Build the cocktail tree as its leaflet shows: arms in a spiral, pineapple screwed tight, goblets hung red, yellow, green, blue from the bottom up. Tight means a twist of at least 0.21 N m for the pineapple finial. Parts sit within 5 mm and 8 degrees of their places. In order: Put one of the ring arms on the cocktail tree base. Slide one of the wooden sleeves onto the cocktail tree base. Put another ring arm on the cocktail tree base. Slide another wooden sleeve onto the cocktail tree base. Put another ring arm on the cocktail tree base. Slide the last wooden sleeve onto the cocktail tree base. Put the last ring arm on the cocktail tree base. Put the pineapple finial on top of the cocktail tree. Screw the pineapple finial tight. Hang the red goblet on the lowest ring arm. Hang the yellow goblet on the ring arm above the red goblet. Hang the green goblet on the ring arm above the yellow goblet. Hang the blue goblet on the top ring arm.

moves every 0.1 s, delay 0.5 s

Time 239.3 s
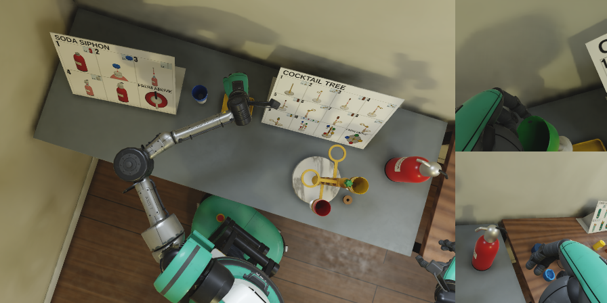C586 R638741199492598516589500546058t515511624i524583625m506584625r490540566l479539559e621727100 L513791317501600501504501400035t516487624i515420625m507455563r490457556l478458551e435747257

L533475461499515500500e518488507
L536476463499516500500e522488507
L540479467499516500500e527490509
L543481470500516500500e533489509
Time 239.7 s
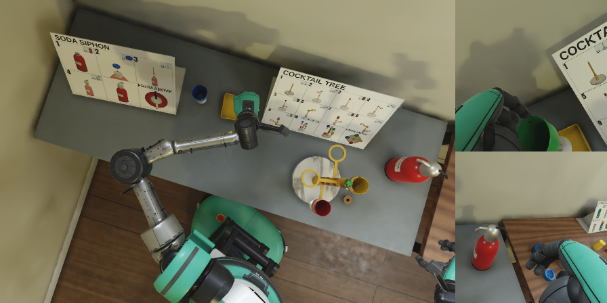C586 R638741199492598516589500546058t515511624i524583625m506584625r490540566l479539559e621727100 L522779299500600501490501400035t516487624i515420625m507455563r490457556l478458551e436744258

L546482474500516500500e535489508
L548484477500516500500
L550487480499515500500
L552488483500514499500
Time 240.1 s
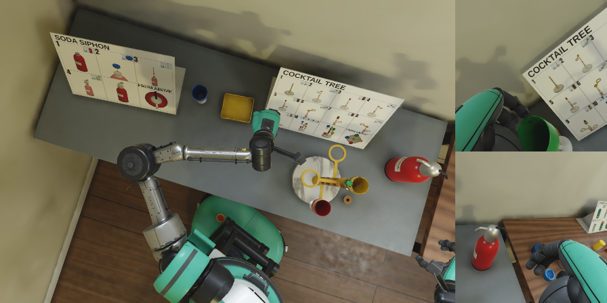C586 R638741199492598516589500546058t515511624i524583625m506584625r490540566l479539559e621727100 L536770284500600500469500405035t516487624i515420625m507455563r490457556l478458551e445740261

L553490487500513499500
L553492490500513499500e544494497
L553495491500513499500e543493494
L551497492500512499500
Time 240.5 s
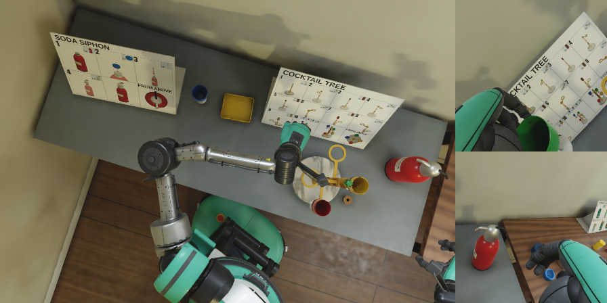C586 R638741199492598516589500546058t515511624i524583625m506584625r490540566l479539559e621727100 L556763275499600500449500414035t516487624i515420625m507455563r490457556l478458551e461735264

L541502494501509499500
L529505496501506499500
L515505498500503499500
L504502500500501499500
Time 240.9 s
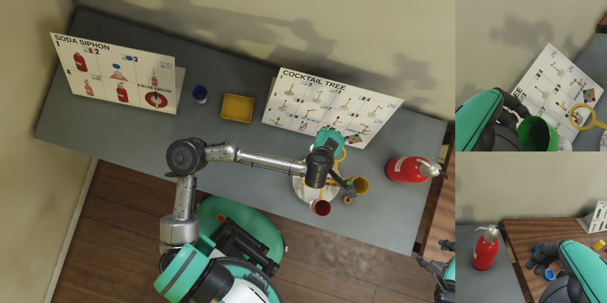C586 R638741199492598516589500546058t515511624i524583625m506584625r490540566l479539559e621727100 L578760270499600500433499425035t516487624i515420625m507455563r490457556l478458551e480733263

hold
hold
hold
hold
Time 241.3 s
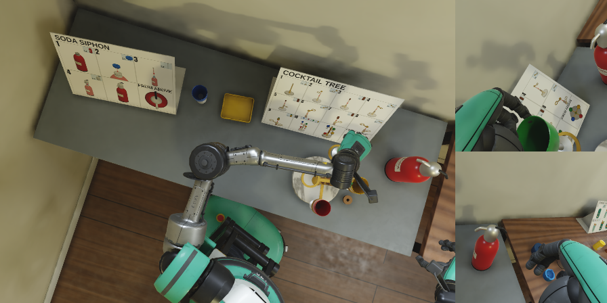C586 R638741199492598516589500546058t515511624i524583625m506584625r490540566l479539559e621727100 L591762268499600500426499433035t516487624i515420625m507455563r490457556l478458551e491733260

L501502502499500501500
L501505503498500501500
L500504502498500501500
hold
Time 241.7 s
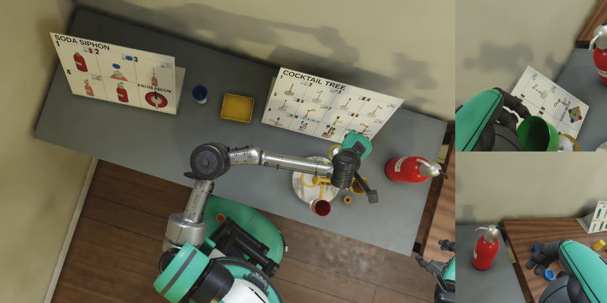C586 R638741199492598516589500546058t515511624i524583625m506584625r490540566l479539559e621727100 L591762268500600500426500433035t516487624i515420625m507455563r490457556l478458551e491733260

hold
hold
hold
L500502500
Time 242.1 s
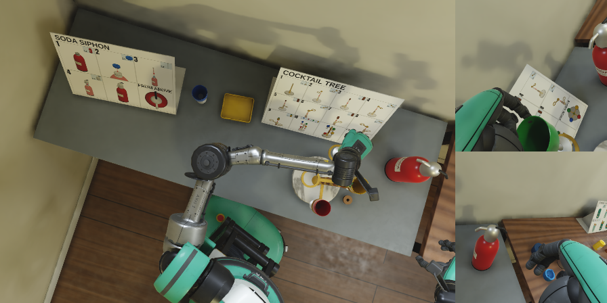C586 R638741199492598516589500546058t515511624i524583625m506584625r490540566l479539559e621727100 L592763269499600498426498433035t516487624i515420625m507455563r490457556l478458551e491734260

L500505500
L499510500
L499513500
L500522500
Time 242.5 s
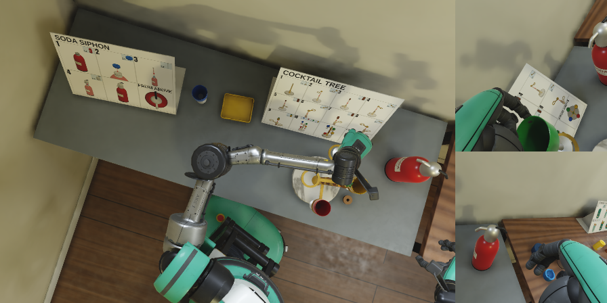C586 R638741199492598516589500546058t515511624i524583625m506584625r490540566l479539559e621727100 L592763269499600498426498433035t516487624i515420625m507455563r490457556l478458551e491734260

L500531500
L500533500e496512503
L500530500e497509502
L500519500
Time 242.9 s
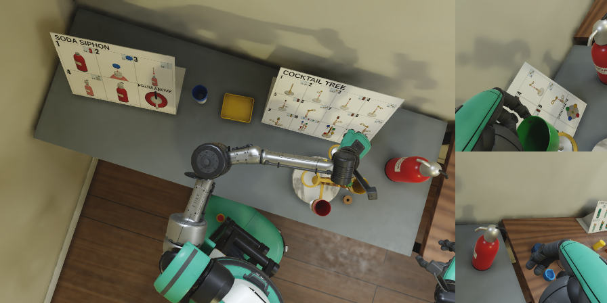C586 R638741199492598516589500546058t515511624i524583625m506584625r490540566l479539559e621727100 L591767269499600498426498433035t516487624i515420625m507455563r490457556l478458551e491736261

L499510499
L499504499
hold
hold
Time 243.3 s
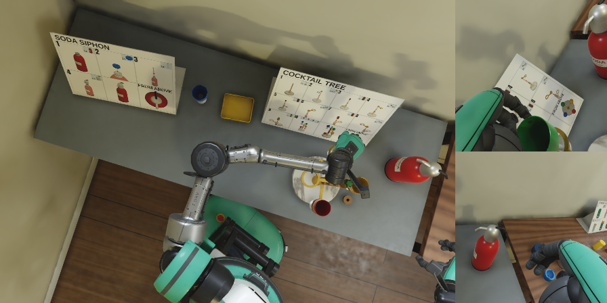C586 R638741199492598516589500546058t515511624i524583625m506584625r490540566l479539559e622727100 L592780269498600498426497433035t516487624i515420625m507455563r490457556l478458551e490741262

Lt501489499i500510499
Lt500496500i500503500
Lt500501500i500499500
Lt500501500i501499500
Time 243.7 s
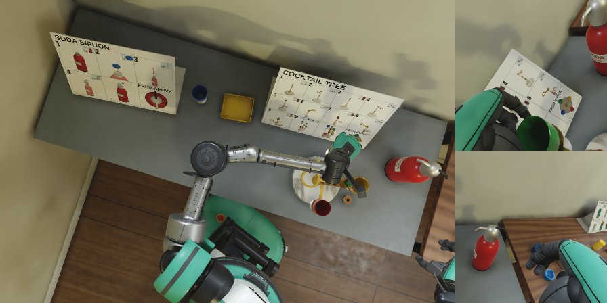C586 R638741199492598516589500546058t515511624i524583625m506584625r490540566l479539559e621727100 L591783269499600498426498433035t516487624i515420625m507455563r490457556l478458551e489742262

Lt500502500i501498500
L500497500t500502500i500498500
L500487500t500506500i500495500m500500502r500501501l500501501
L498476502t500506500i500493500m500501506r500500503l500502504
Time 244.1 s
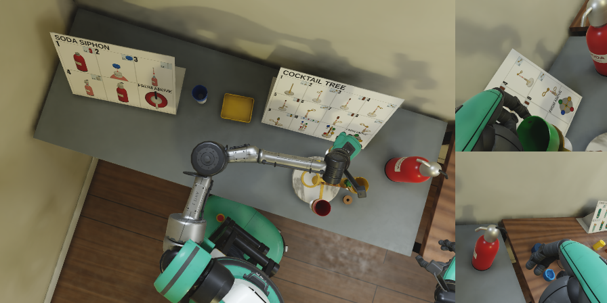C586 R638741199492598516589500546058t515511624i524583625m506584625r490540566l479539559e621727100 L591783269499600498426498433036t516488625i515419625m507455563r490457556l478458551e489742262

L486470507500501500500i500494500r500501504l500501503
L473472514501502500500m500500506r500502507l501502504
L459484520501503500500m500500506l501501504
L451496525500503500500t499503500i499497500r500500503l501501504e452501507
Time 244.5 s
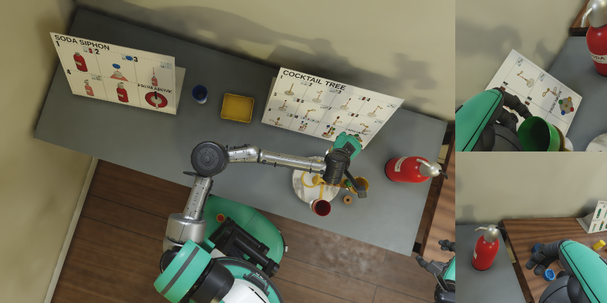C586 R638741199492598516589500546058t515511624i524583625m506584625r490540566l479539559e621727100 L592781269499600498426498433040t516491625i515416625m507455563r490457556l478459551e489741262

L448505527499503500500r500500502
L448506527500504500500r500500502l500500502
L449510525500504501500i500499500m500500501
L450510526500504501500
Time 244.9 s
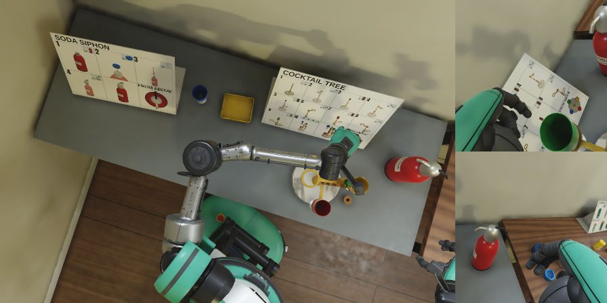C586 R638741198492598516589500546058t515511624i524583625m506584625r490540566l479539559e621727100 L582770274499600499425499434048t516496625i516411625m507456571r490459563l478461556e480739264

L450511526500503500500r500501501
L450512527500503500500e456507488
L450513528500503500500e460505486
L450514528500504500500e462505484
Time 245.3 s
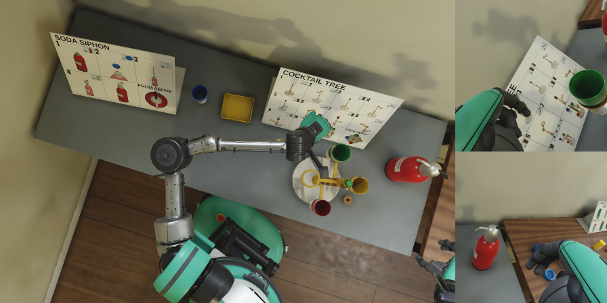C586 R638741199492598516589500546058t515511624i524583625m506584625r490540566l479539559e621727100 L560773285499600499421499438052t515499625i515408625m507456574r490459565l478461559e459742264

L451514527500504500500
L451516526500503500500
L451517526500503500500
L451518526500503500500
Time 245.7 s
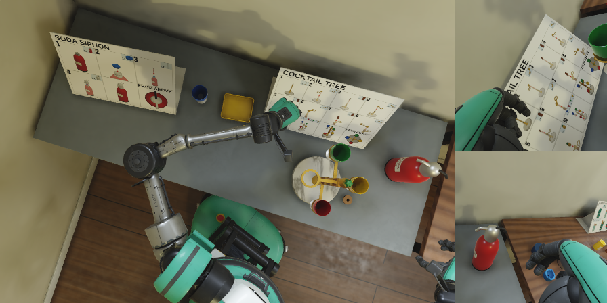C586 R638741199492598516589500546058t515511624i524583625m506584625r490540566l479539559e621727100 L540778296499600500418499442052t515499625i515408626m507456574r490460566l478461560e440746260

L451519525500503500500
L451519525500503500500
L452520524
L452522523500502500500
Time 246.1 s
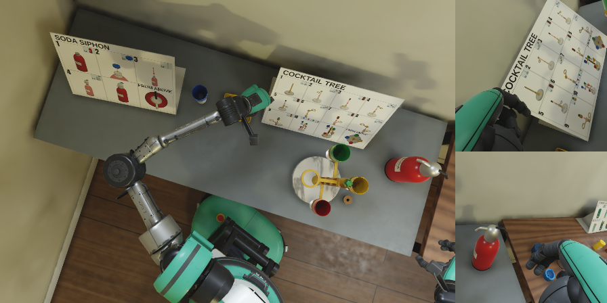C586 R638741199492598516589500546058t515511624i524583625m506584625r490540566l479539559e621727100 L520785307500600500416500446052t515499625i515408626m507456574r490460566l478461560e427748253

L452524522500503500500
L452526521
L456529520501502500500
L460532518501502500500
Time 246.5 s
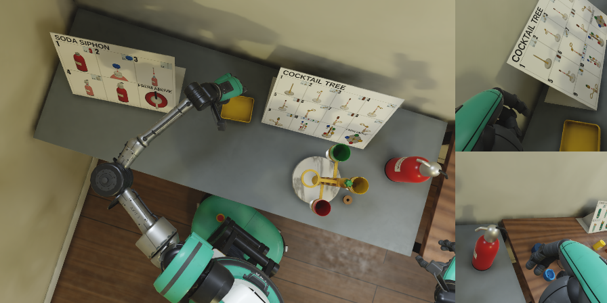C586 R638741199492598516589500546058t515511624i524583625m506584625r490540566l479539559e621727100 L499793317500600500414500450052t515499625i515408626m507456574r490460566l478461560e420749247

L472531512
L485528506500501501500
L495517501
L499506500
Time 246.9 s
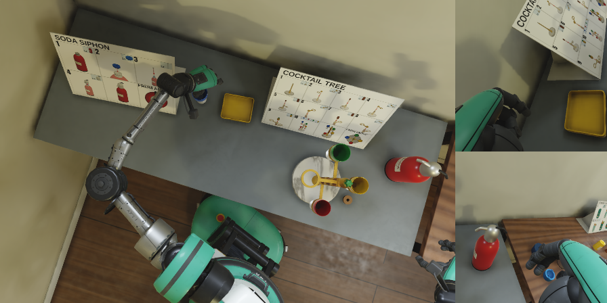C586 R638741199492598516589500546058t515511624i524583625m506584625r490540566l479539559e621727100 L480803326500600500412500453052t515499625i515408626m507456574r490460566l478461560e417750244

hold
hold
L503507497
L506516494500500499500
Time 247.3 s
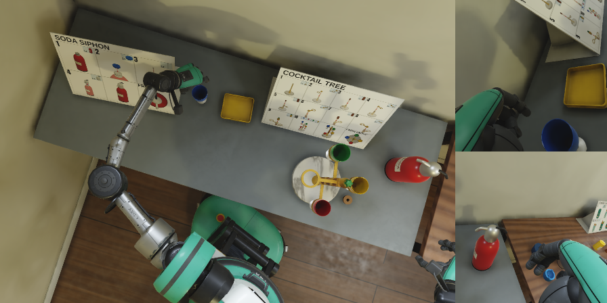C586 R638741199492598516589500546058t515511624i524583625m506584625r490540566l479539559e621727100 L472814329500600500411500454052t515499625i515408626m507456574r490460566l478461560e418751245

L508524493
L507527493t500498500i500502500
L505523495t500496500i500504500
L502516497i500504500
Lt500496500i500504500
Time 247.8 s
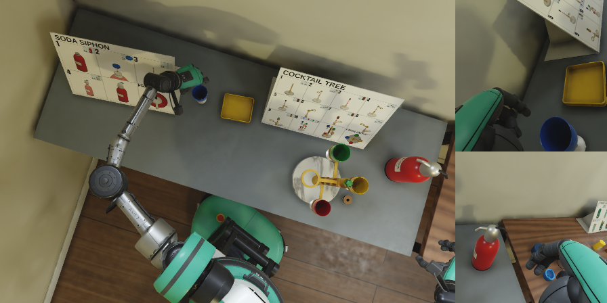C586 R638741199492598516589500546058t515511624i524583625m506584625r490540566l479539559e621727100 L473816329499600500411500454052t515499625i515408626m507456574r490460566l478461560e418752245

L500502500t500498500i500502500
Lt501494500i501507500m500500498r500500498l501499499
Lt500497500i500504500m499500500r500499500l501500500
Lt500492500i500508500r500499500
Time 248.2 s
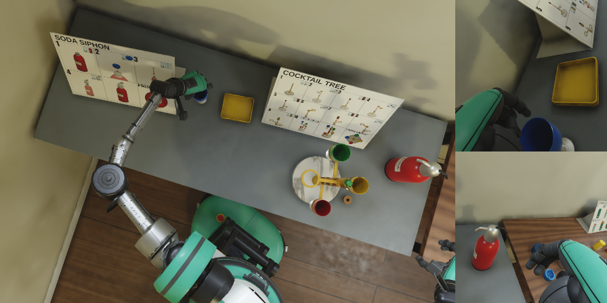C586 R638741199492598516589500546058t515511624i524583625m506584625r490540566l479539559e621727100 L475826326500600500411500454048t515496625i515410626m507456574r490460566l478461560e419753246

Lt500490500m500500501r500500501l500500501
hold
Lt500501500
Lt500497499i501509499m500500498r500500498l500500498
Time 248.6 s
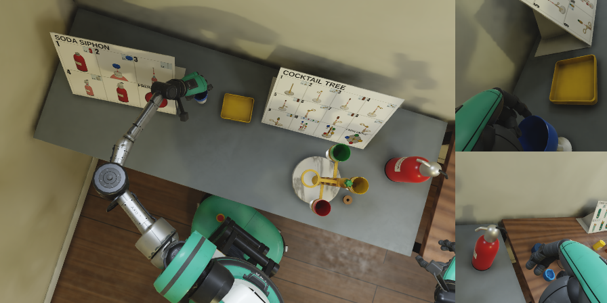C586 R638741199492598516589500546058t515511624i524583625m506584625r490540566l479539559e621727100 L475827326500600500411500454041t515492625i515416626m506456573r490460565l479461559e419753246

Lt500492499i501514499m500500497r500500497
Lt501488499l501500497
Lt501485498i501513498m500500497r500500497l501499497
Lt501484498i501513498m500500497r500500497
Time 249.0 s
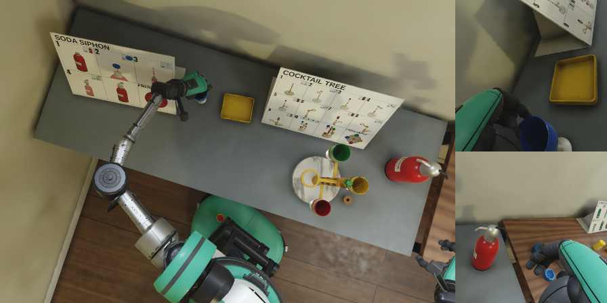C586 R638741199492598516589500546058t515511624i524583625m506584625r490540566l479539559e621727100 L475827326500600500411500454034t515487625i515418626m506456574r490460566l479461560e419753246

Lm500500497r500500497l500500498
Li501514498m500500497r500500497l500500498
hold
L500493500t501486499m500500497r500499497l500499498
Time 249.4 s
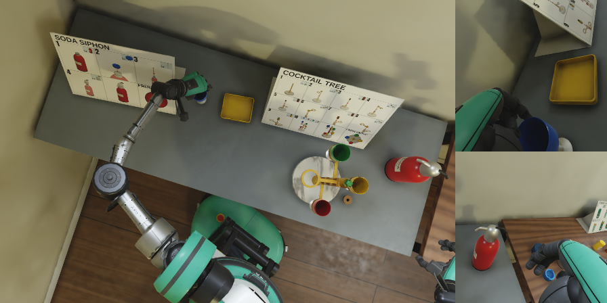C586 R638741199492598516589500546058t515511624i524583625m506584625r490540566l479539559e621727100 L475827326500600500411500454035t515488624i515421626m506456571r490460564l479461557e419753246

L500481500
L504467496m500500497l500499498
L510456490t500486498r499499498l500499498
L517451484
L523451479m500499499
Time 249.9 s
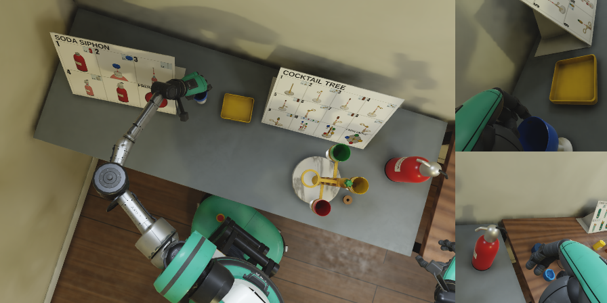C586 R638741199492598516589500546058t515511624i524583625m506584625r490540566l479539559e621727100 L475827326500600500411500454034t515487624i515421625m506456567r490460559l479460554e419753246

L527453476m500499499r500498499
L528455475
L528455475
L529456474
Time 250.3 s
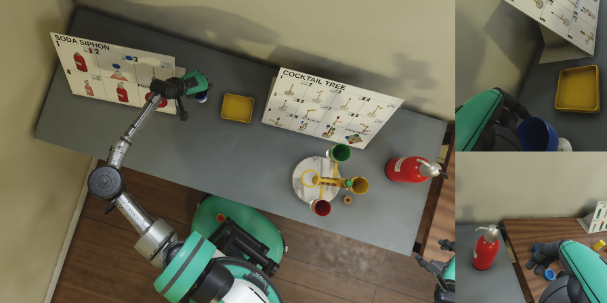C586 R638741199492598516589500546058t515511624i524583625m506584625r490540566l479539559e621727100 L478813324500600501411501454034t515488624i515421625m506456564r490459557l478459552e415750243

L531458474
L533459473
L534461473
L535463472
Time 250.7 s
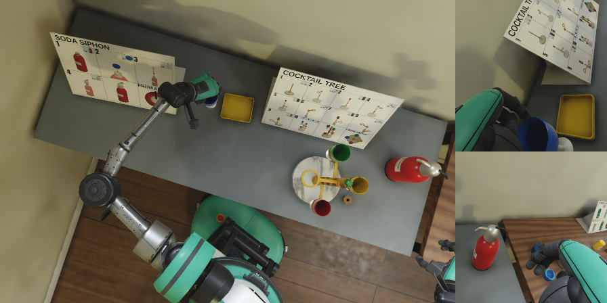C586 R638741199492598516589500546058t515511624i524583625m506584625r490540566l479539559e621727100 L489794314500600501411500454035t515488624i515421625m506455563r490457556l478458551e413747240

L537465472
L539467471
L541470470e526495521
L542473470e529492521
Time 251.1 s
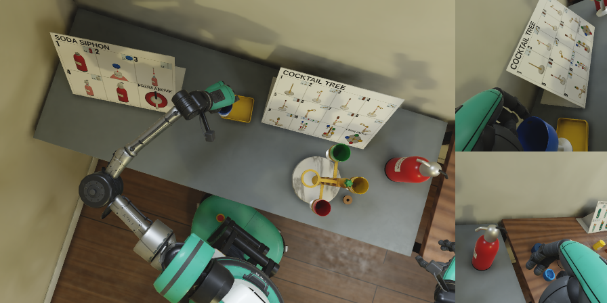C586 R638741199492598516589500546058t515511624i524583625m506584625r490540566l479539559e621727100 L502777303500600501411500454035t515488624i515421625m506455563r490457556l478458551e416747244

L542474468
L542477467
L542477466
L541480464
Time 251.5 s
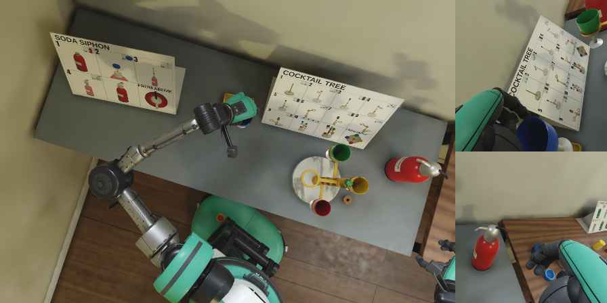C586 R638741199492598516589500546058t515511624i524583625m506584625r490540566l479539559e621727100 L517763291500600500411500454035t515488624i515421625m506455563r490457556l478458551e425746251

L540482461e540485512
L539484460e542484508
L539486459e542484506
L538490458e544484503
